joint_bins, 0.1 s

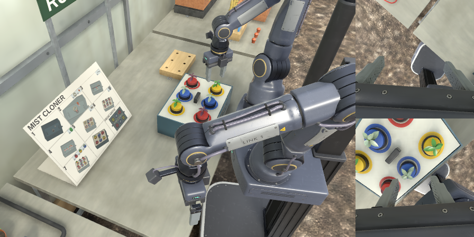R joints 55 -10 58 135 -15 52 68, 267 -221 247, 0 -1 -100, -82 -57 1, 58. L joints 4 -4 -19 106 -21 71 4, 320 401 325, 0 0 -100, 35 -94 0, 110. Torso joints 583. Base. Camera 312 792 1025, 7 -69 -72, -99 -13 3

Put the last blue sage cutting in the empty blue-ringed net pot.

125 117 106 125 134 136 103 134 128 128 128 128 128 128 128 255 128 128 128 128
